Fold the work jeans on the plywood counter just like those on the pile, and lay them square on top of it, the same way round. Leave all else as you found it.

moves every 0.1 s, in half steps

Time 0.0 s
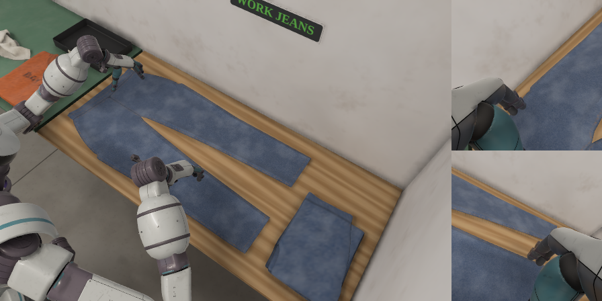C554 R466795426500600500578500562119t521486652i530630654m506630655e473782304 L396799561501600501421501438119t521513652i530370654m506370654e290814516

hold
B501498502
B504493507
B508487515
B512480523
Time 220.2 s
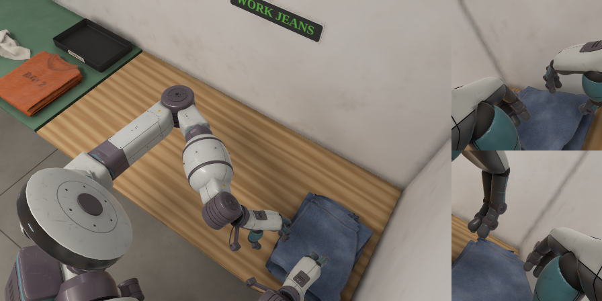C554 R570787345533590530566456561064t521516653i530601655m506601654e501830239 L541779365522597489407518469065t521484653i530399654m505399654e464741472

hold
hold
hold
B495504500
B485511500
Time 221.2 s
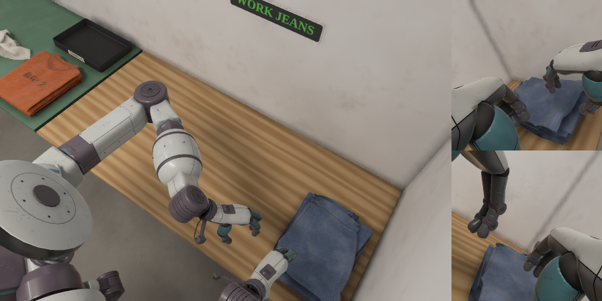C554 R544787350532590530566456561064t521516653i530601655m506601654e478830244 L515779370522597489407518469065t521484653i530399654m505399654e441741476

B454532500
L500500500 B458530500
B464526500
B472520500
B482512500
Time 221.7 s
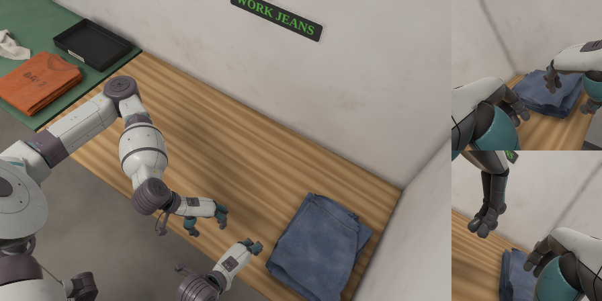C554 R519786354533590530566456561064t521516653i530601655m506601654e453830248 L491778375523597489407518469065t521484653i530399654m505399654e415741481

B493505500
hold
hold
hold
hold
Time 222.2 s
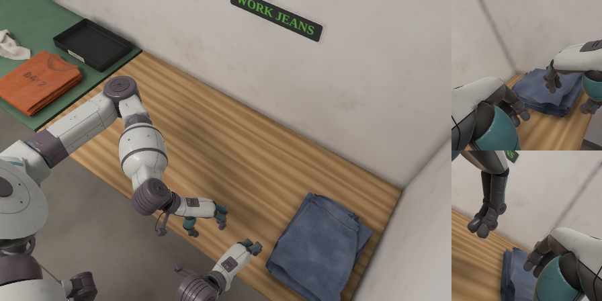C554 R520787354532590530566456561064t521516653i530601655m506601654e451830249 L491779375522597489407518469065t521484653i530399654m505399654e414741481

hold
hold
hold
hold
hold
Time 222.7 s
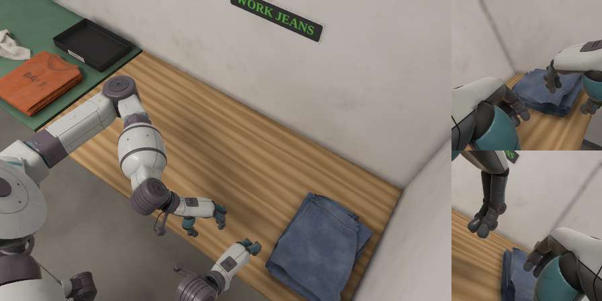C554 R520787354532590530566456561064t521516653i530601655m506601654e451830249 L491779375522597489407518469065t521484653i530399654m505399654e413741481

hold
hold
hold
hold
hold
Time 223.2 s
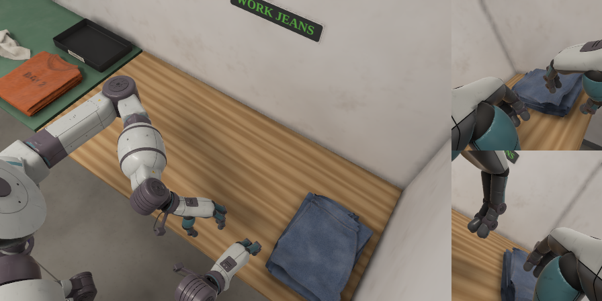C554 R519787354532590530566456561064t521516653i530601655m506601654e451830249 L491779375522597489407518469065t521484653i530399654m505399654e413741481

hold
hold
hold
hold
hold
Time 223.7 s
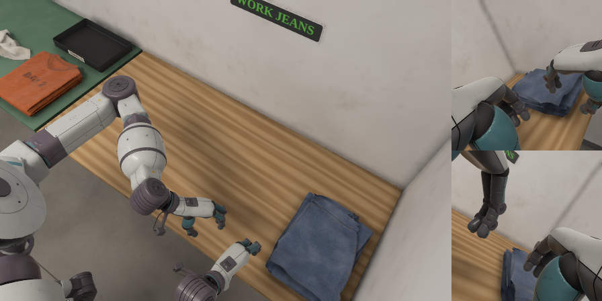C554 R519787354532590530566456561064t521516653i530601655m506601654e451830249 L491779375522597489407518469065t521484653i530399654m505399654e413741481

done
